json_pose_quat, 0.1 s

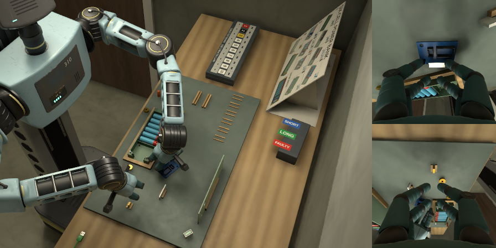R 458 -158 104, -5 31 -95, -99 -14 1, 12, tips 19 -14 131, 19 14 131, -19 14 131, -19 -14 131. L 471 19 41, -29 13 -95, -33 -95 -3, 38, tips 19 27 130, 19 -27 131, -19 -14 127, -19 13 127. Base. Camera 890 -574 1199, -29 52 -80, 87 49 0
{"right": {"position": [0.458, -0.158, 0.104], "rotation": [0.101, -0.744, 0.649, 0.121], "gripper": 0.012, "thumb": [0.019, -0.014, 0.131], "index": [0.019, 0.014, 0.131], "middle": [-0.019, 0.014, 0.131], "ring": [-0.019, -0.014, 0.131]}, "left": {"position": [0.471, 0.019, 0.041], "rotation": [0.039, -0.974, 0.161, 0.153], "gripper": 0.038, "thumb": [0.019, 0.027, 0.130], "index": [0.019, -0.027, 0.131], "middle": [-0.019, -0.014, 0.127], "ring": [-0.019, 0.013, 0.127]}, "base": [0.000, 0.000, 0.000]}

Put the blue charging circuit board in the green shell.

{"right": {"position": [0.457, -0.158, 0.104]}, "left": {"position": [0.470, 0.019, 0.069], "rotation": [0.038, -0.976, 0.152, 0.154], "gripper": 0.024, "thumb": [0.019, 0.025, 0.130], "index": [0.019, -0.022, 0.130], "middle": [-0.019, -0.022, 0.130], "ring": [-0.019, 0.023, 0.130]}}
